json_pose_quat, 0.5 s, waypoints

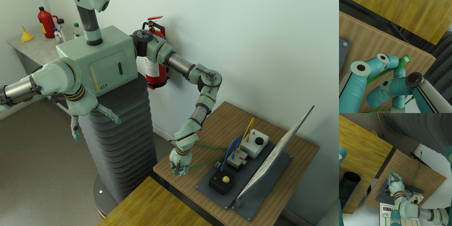R 339 -187 1277, -15 22 -96, -20 95 25, 142, tips 0 -82 147, 71 41 147, -71 41 147. L 475 52 899, -13 -11 -99, -37 -92 15, 16, tips 0 -29 102, 10 2 144, -10 1 145. Base. Camera 1003 -361 1890, -58 43 -69, 63 78 -4
{"right": {"position": [0.339, -0.187, 1.277], "rotation": [0.063, 0.109, -0.985, -0.120], "gripper": 0.142, "thumb": [0.000, -0.082, 0.147], "index": [0.071, 0.041, 0.147], "middle": [-0.071, 0.041, 0.147]}, "left": {"position": [0.475, 0.052, 0.899], "rotation": [0.066, 0.977, -0.195, -0.052], "gripper": 0.016, "thumb": [0.000, -0.029, 0.102], "index": [0.010, 0.002, 0.144], "middle": [-0.010, 0.001, 0.145]}, "base": [0.000, 0.000, 0.000]}

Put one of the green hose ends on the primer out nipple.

{"right": {"position": [0.338, -0.187, 1.277]}, "left": {"position": [0.517, 0.100, 0.923], "rotation": [-0.132, 0.912, -0.374, 0.102], "gripper": 0.020, "index": [-0.012, 0.004, 0.132], "middle": [0.013, 0.004, 0.133]}}
